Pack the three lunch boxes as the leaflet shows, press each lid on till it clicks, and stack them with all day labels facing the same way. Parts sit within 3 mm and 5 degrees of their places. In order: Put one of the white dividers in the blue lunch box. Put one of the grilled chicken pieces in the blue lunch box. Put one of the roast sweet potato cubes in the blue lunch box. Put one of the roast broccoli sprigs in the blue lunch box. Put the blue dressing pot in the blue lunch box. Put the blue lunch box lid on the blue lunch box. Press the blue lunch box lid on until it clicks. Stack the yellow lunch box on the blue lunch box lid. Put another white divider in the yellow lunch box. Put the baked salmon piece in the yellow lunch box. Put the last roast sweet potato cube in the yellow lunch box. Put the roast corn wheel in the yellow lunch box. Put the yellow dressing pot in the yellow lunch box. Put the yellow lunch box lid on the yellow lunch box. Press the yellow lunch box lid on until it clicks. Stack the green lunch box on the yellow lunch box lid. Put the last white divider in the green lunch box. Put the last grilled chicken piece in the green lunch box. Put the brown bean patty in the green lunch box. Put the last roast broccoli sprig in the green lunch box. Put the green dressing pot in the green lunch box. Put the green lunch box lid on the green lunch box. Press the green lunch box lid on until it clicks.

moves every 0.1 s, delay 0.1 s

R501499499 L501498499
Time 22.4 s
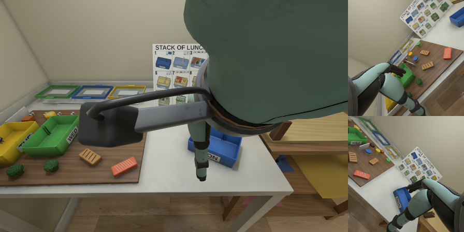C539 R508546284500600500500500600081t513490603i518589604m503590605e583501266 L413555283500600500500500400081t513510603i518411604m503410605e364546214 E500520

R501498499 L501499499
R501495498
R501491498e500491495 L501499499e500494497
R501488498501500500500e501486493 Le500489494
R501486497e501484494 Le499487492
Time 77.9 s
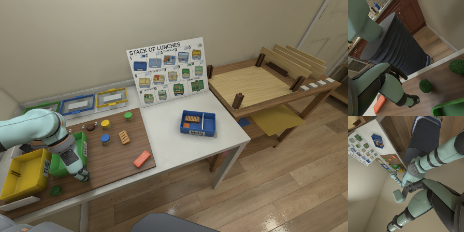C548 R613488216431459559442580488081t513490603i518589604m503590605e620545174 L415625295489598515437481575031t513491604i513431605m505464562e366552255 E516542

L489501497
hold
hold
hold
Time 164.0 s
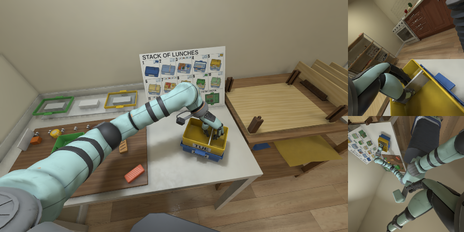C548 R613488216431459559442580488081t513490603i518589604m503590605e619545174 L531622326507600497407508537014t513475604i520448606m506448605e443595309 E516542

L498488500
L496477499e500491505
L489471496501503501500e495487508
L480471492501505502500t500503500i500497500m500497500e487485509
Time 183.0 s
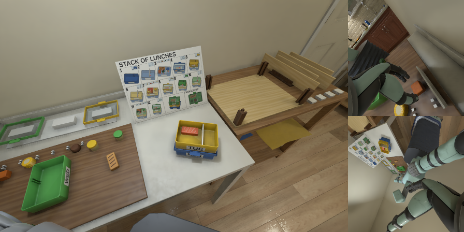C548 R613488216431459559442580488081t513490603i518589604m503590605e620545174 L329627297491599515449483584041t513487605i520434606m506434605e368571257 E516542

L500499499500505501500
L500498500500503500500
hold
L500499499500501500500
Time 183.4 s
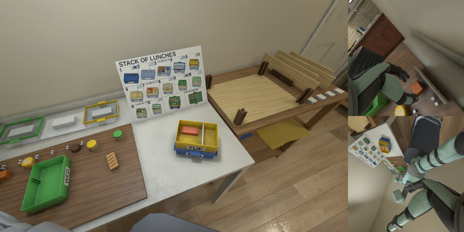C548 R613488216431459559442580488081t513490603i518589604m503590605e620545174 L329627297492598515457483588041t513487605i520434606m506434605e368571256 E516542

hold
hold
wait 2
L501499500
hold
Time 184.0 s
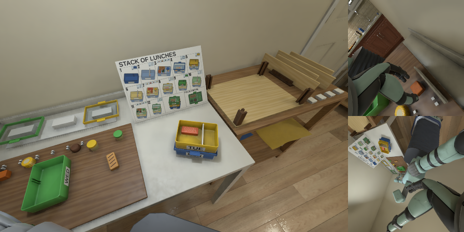C548 R613488216431459559442580488081t513490603i518589604m503590605e620545174 L329627297492599515457483589041t513487605i520434606m506434605e368571255 E516542

hold
hold
L501506500500499500500
L501514499500498500500
L500517499
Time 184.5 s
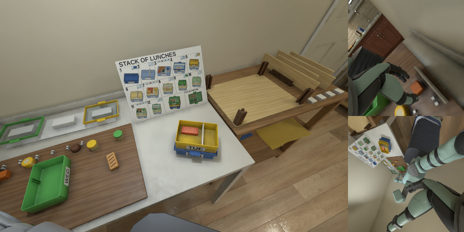C548 R613488216431459559442580488081t513490603i518589604m503590605e620545174 L330629297492599515457483589041t513487605i520434606m506434605e368572256 E516542

L499517500
L500514500
L501509500
L500503500
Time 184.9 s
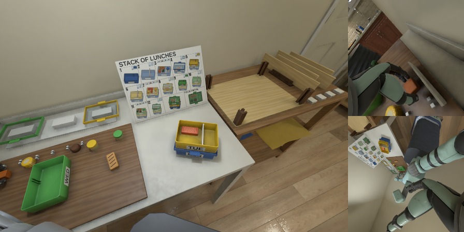C548 R613488216431459559442580488081t513490603i518589604m503590605e620545174 L330637296492599515456483588041t513487605i520434606m506434605e370577258 E516542

L500500499
hold
Lt500497500i500503500m500503500
Lt500491500i500508500m500509500
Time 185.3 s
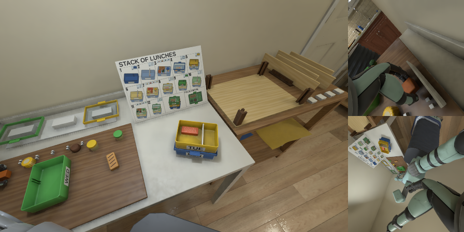C548 R613488216431459559442580488081t513490603i518589604m503590605e620545174 L330638296492599515456483588041t513487605i520434606m506434605e370578258 E516542

Lt500498500i500502500m500502500
Lt500493499i500503499m500503499
Lt500497500i500504500m500504500
Lt500496500
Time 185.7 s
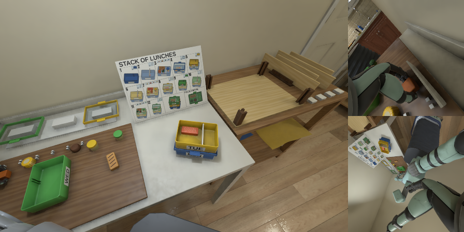C548 R613488216431459559442580488081t513490603i518589604m503590605e620545174 L330638296492599515456483588031t513482605i520438605m506438605e370578258 E516542

Lt500501500i500499500m499500500
Lt500494499i500500499m500500499
L500499500t501489497i500502499m500502498
Lt501487497i500505499m500505498
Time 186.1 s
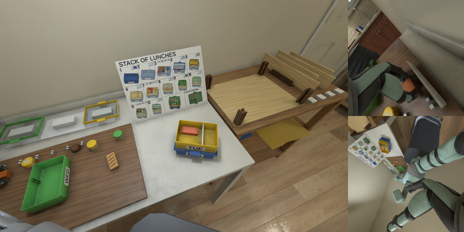C548 R613488216431459559442580488081t513490603i518589604m503590605e620545174 L330638296492599515456483588029t513481605i520440605m505440605e370578258 E516542

Lt501490497
Lt501490498i499507499m500507499
hold
hold
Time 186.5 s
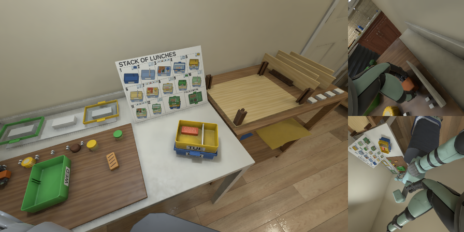C548 R613488216431459559442580488081t513490603i518589604m503590605e620545174 L330638297492599515456483588026t513479604i520440605m505440605e370578258 E516542

Lm500505498
L500497500
L500488500
L502477500501502500500
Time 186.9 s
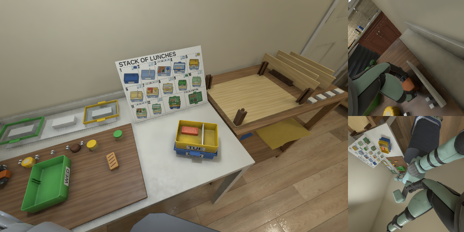C548 R613488216431459559442580488081t513490603i518589604m503590605e620545174 L330637297492599515456483588026t513479604i520441605m506441605e370578258 E516542

L508466500501507500500
L517460501500513500500e489464481
L531465504500516499500e491462482
L543475506499517499500
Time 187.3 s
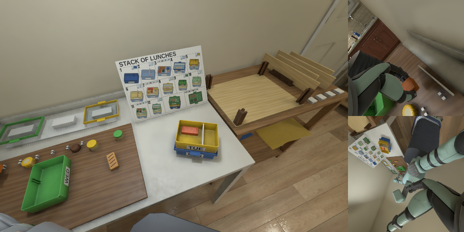C548 R613488216431459559442580488081t513490603i518589604m503590605e620545174 L335623298493598517469482593026t513479604i520441605m506441605e367567251 E516542

L549485506499517499500
L551492507500517498500
L552495508500517498500
L552496508499518499500
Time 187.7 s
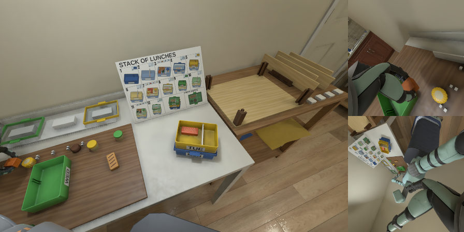C548 R613489216431459559442580488081t513490603i518589604m503590605e620545174 L356618301498598518493482598026t513479604i520441605m506441605e365559246 E516542

L552495507499518499500
L552495507500517499500
L552495507500517498500
L552495508500517498500
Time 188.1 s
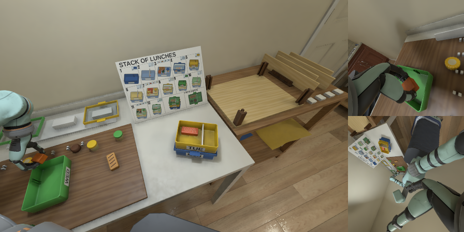C548 R613489216431459559442580488081t513490603i518589604m503590605e620545174 L379616304502598517519483597026t513479604i520441605m506441605e365554251 E516542

L552496509500517499500e507491531
L552496509500517499500e510488535
L550495508500517498500e512491536
L547495507500516498500e511506533
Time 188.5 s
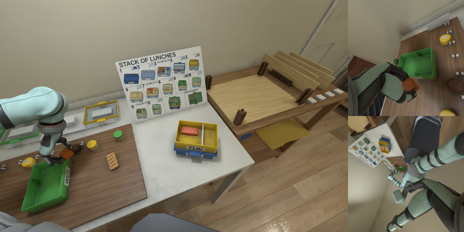C548 R613488216431459559442580488081t513490603i518589604m503590605e620545174 L402615307506599515544484588026t513479604i520441605m506441605e369549264 E516542

Re500501501 L548495507501516499500e513522534
L551495508501517499500e518527540
L552495509500518499500e523518544
L552495509500518499500e529508546
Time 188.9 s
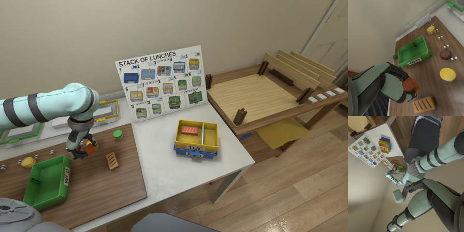C548 R613488216431459559442580488081t513490603i518589604m503590605e620545174 L424613310510599513564483575026t513479604i520441605m506441605e375555280 E516542

L552495508500517499500e533502545
L552495508500517499500e539499544
L552495508500517499500e542495541
L551495507500517499500e546491537
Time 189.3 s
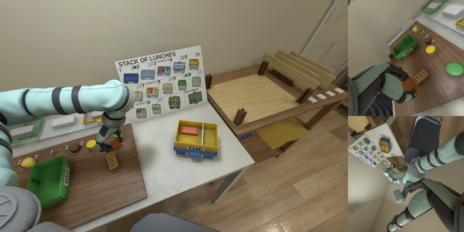C548 R613488216431459559442580488081t513490603i518589604m503590605e619545174 L446612314513599509582484555026t513479604i520441605m506441605e390557300 E516542

L551495507501517498500e548488532
L551495507501517498500e551489528
L550495507500517499500e552490523
L550495507500517499500e552493518
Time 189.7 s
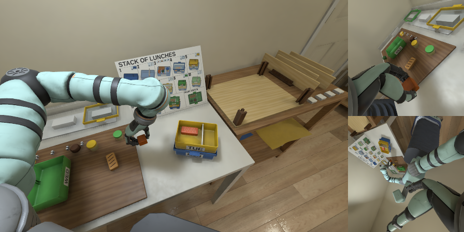C548 R613488216431459559441580488081t513490603i518589604m503590605e619545174 L469610317516599506593483532026t513479604i520441605m506441605e412552315 E516542

L551495508500517499500e552492513
L551496507500517499500e551495509
L550496507500517498500e548500505
L549496507500517498500e547499502
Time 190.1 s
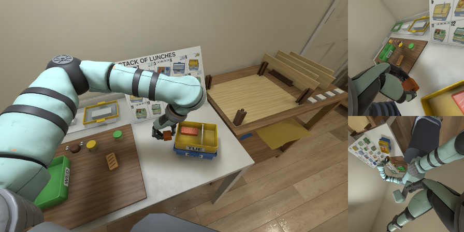C548 R613489216431459559441580488081t513490603i518589604m503590605e619545174 L492609321516599501598484507026t513479604i520441605m506441605e435549321 E516542

L543498507500515498500e541500499
L536501505500512498500e533506497
L524504503501509498500e522511497
L512508501501505499500
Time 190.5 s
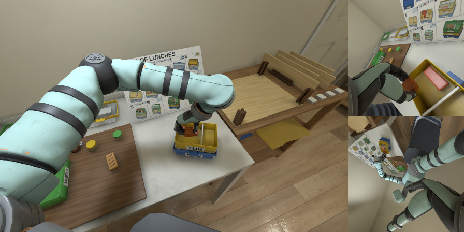C548 R613488216431459559441580488081t513490603i518589604m503590605e619545174 L510609323516599497598484487026t513479604i520441605m506441605e453549321 E516542

L504506501500502499500
L500502500
hold
hold
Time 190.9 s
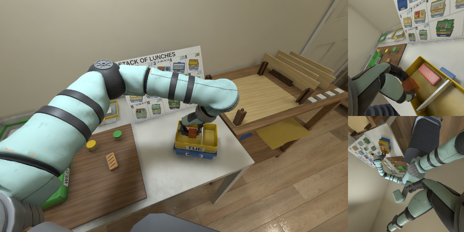C548 R613488216431459559442580488081t513490603i518589604m503590605e619545174 L512612324517599497597483484026t513479604i520441605m506441605e457552321 E516542

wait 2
L498498499
hold
L498499499
L498499499
hold
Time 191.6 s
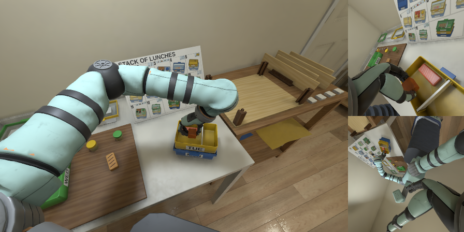C548 R613488216431459559442580488081t513490603i518589604m503590605e619545174 L512612324517599497597483484026t513479604i520441605m506441605e456552321 E516542

hold
L499505499t500489497i500505499
L499513499
L499520499
L499522499
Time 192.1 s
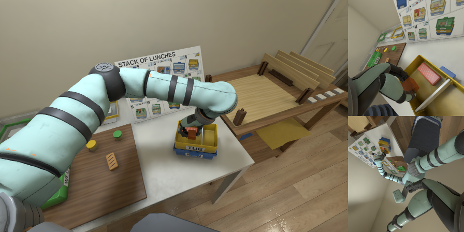C548 R613488216431459559442580488081t513490603i518589604m503590605e619545174 L512615324517599497597483484026t513479604i520441605m506441605e456555321 E516542

L499519499
L499514499
L498509500
L498507499t501492498i500504499m499504499
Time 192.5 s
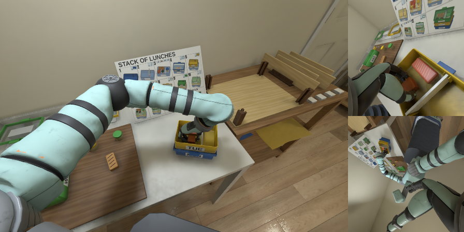C548 R613488216431459559442580488081t513490603i518589604m503590605e619545174 L512624323517599497597483484026t512479604i520441605m506440605e457562320 E516542

L499504499t500497500i500501500m500501500
Lt500501500i500499500m500499500
Lt500501500i500499500m500499500
Lt500502500i500498500m500498500
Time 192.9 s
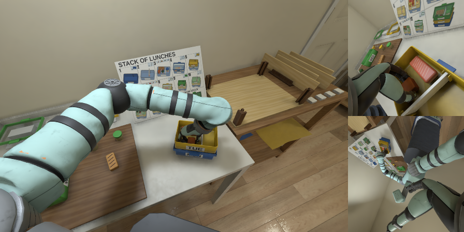C548 R613488216431459559442580488081t513490603i518589604m503590605e619545174 L512626323517599497597483484028t512480604i520440605m506440605e456564320 E516542

Li500498500m500498500
hold
Lt500501500
L499498500500500499500t500502500
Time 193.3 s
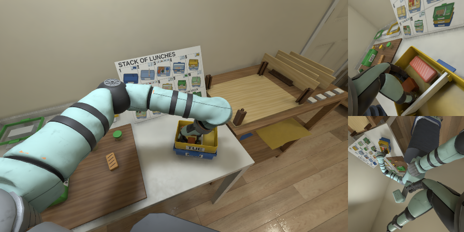C548 R613488216431459559442580488081t513490603i518589604m503590605e619545174 L512626323517599497597483484032t512482604i520438605m506438605e456564320 E516542

L498497500500500495500
L498497499499500492500
L498496499498500490500
L498496500498500490500
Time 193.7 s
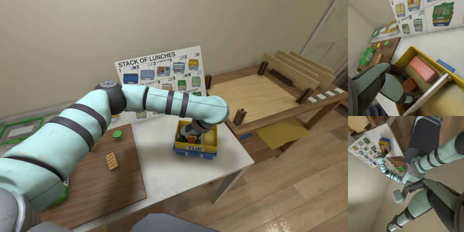C548 R613488216431459559441580488081t513490603i518589604m503590605e619545174 L512625324523597496596477484034t512484604i520438605m506437605e453566320 E516542

L499496500499500490500
L500497499499500490500
L500497499498500490500e486516497
L500497499498500491500
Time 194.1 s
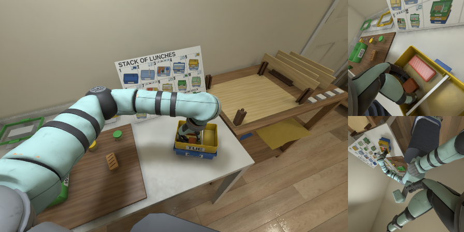C548 R613488216431459559442580488081t513490603i518589604m503590605e619545174 L513624323538592494591462484034t512484604i520438605m506437605e445570319 E516542

L500497499499500494500
L501498499
hold
hold
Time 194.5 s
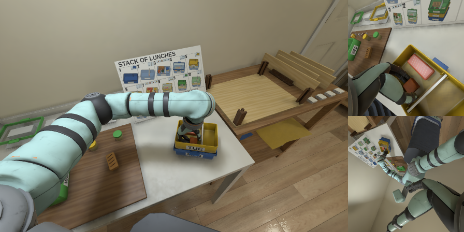C548 R613488216431459559442580488081t513490603i518589604m503590605e619545174 L513623323546589492587454485034t512484604i520438605m506437605e442574318 E516542

L497498500
L495498500
hold
hold
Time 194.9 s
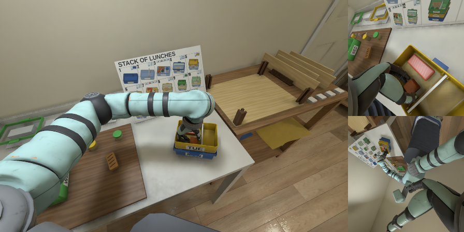C548 R613488216431459559441580488081t513490603i518589604m503590605e619545174 L513623323546589492587454485034t512484604i520438605m506437605e441574318 E516542

hold
hold
L499487499
L498476499
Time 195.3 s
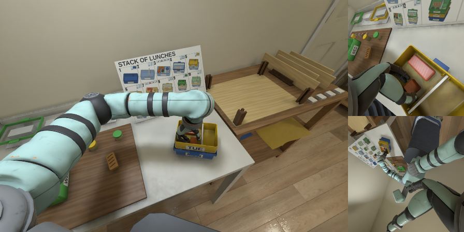C548 R613488216431459559441580488081t513490603i518589604m503590605e619545174 L513623323546589492587454485034t512484604i520438605m506437605e441574318 E516542

L498469500
L499466499
L499468499
L499475499
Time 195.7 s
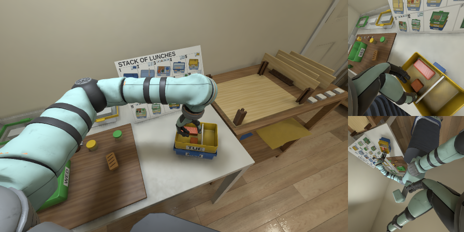C548 R613488216431459559442580488081t513490603i518589604m503590605e619545174 L512609323546589493587454485034t512484604i520438605m506437605e441564321 E516542

L499485500
hold
hold
hold
Lt501501500i500498500
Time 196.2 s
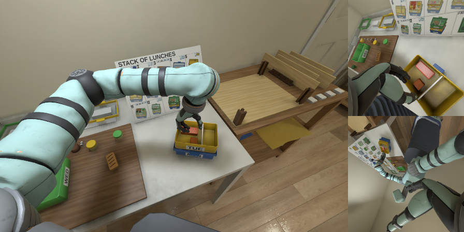C548 R613488216431459559442580488081t513490603i518589604m503590605e619545174 L513604323546589492587454485034t512484604i520438605m506437605e441558321 E516542

Lt500507501i498492501m499507497
Lt500516501i496483501m498519483
Lt500522500i494479500m499525467
Lt500521498i495481497m501518462
Li496489497m501507475
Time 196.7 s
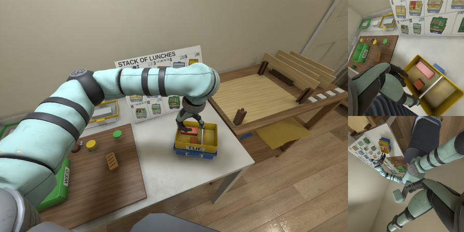C548 R613488216431459559442580488081t513490603i518589604m503590605e619545174 L513604323546589492587454485046t512497606i517422607m504456589e441558321 E516542

Lm501502490
Lm500501496
hold
Lm500500498
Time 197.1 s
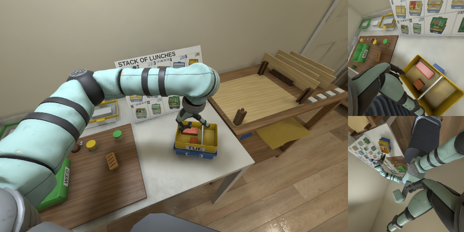C548 R613488216431459559442580488081t513490603i518589604m503590605e619545174 L513604323546589492587454485060t512510603i513411604m505464565e441558321 E516542

hold
hold
L491494498500496501500t501496501i500509502
L480490497500492501500t501491502i500515502
L467494496500489502500t501488501i500516501
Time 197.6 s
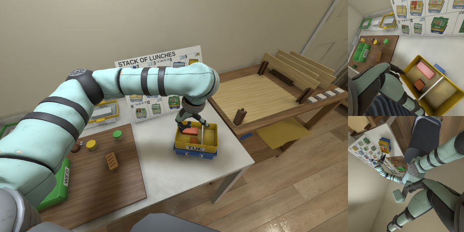C548 R613488216431459559441580488081t513490603i518589604m503590605e619545174 L511604323545589493588454487060t512510603i513413604m505464563e440557321 E516542

L457501495500485503500t500487500i500512500
L451505494500483503500t500489500i500504500
L449506494499482503500t499500500i500502500e457498489
L448505494499482503500t500496500i500507500m500500499
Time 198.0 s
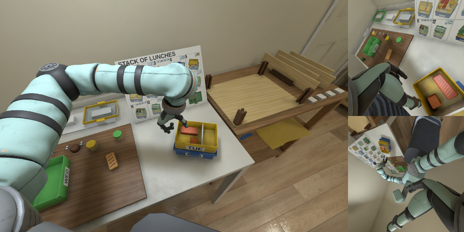C548 R613488215431459559442580488081t513490603i518589604m503590605e619545174 L494604322543590503590457506037t513496605i513429605m505464563e425552320 E516542

L448505494499482504500t500499500i499500500m500499500
L448506494498482504500t500495500i500503500m500500499
L448506495498482504500t500500499i500498500m500500501
L448506495499482503500t500499500i500501500
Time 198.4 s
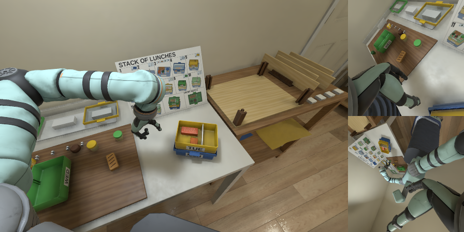C548 R613489216431459559441580488081t513490603i518589604m503590605e619545174 L472607320537592513587461531034t513493605i513431605m505463562e406551312 E516542

L448506494498482503500t500499500i500498500
L448506494498482503500t500498500
L449505495498482503500i500499500
L449505495498483503500
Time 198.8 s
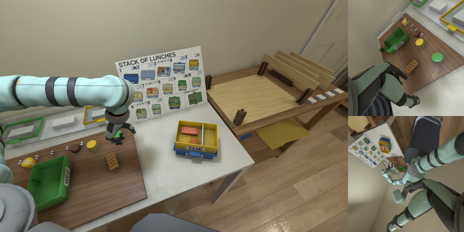C548 R613489216431459559442580488081t513490603i518589604m503590605e619545174 L450610318529594520576465554032t513492605i513431605m505463563e389547299 E516542

L449506495498483503500
L449506495498482503500
L450505495497482502500
L450505495497482502500
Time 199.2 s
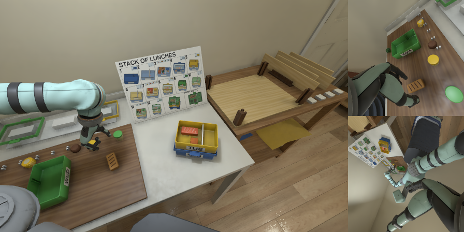C548 R613489216431459559442580488081t513490603i518589604m503590605e619545174 L427613316520595524560469574031t513491604i513431605m505463563e379540284 E516542

L449505495498482502500
L449505495498483502500
L450505495497483502500
L450505495497482502500
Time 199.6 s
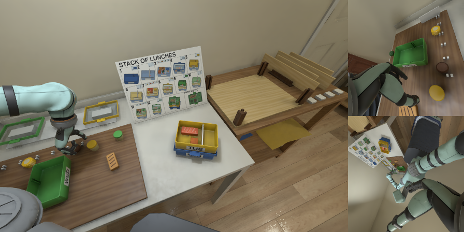C548 R613489216431459559442580488081t513490603i518589604m503590605e619545174 L405616315511596524539473588031t513491604i513431605m505463563e375533273 E516542

L449505495497482501500
L449505495497483501500
L450505495498483501500
L450505496498482501500
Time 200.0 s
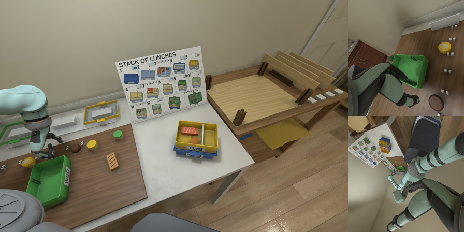C548 R613489216431459559442580488081t513490603i518589604m503590605e619545174 L383619313504598521514479597031t513491604i513431605m505463563e374530268 E516542

L450505496497482501500
L450506496497483501500
L452506496497484501500
L459506496498486500500
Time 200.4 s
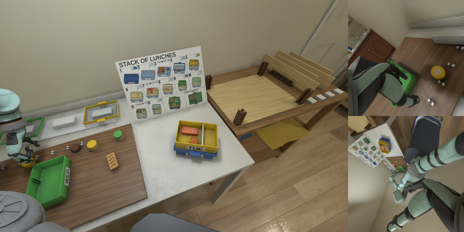C548 R613489216431459559442580488081t513490603i518589604m503590605e620545174 L360622311498599517487483598031t513491604i513431605m505463563e374533270 E516542

L467508496499488500500
L479510498499492501500
L489510499499495501500
L497506500
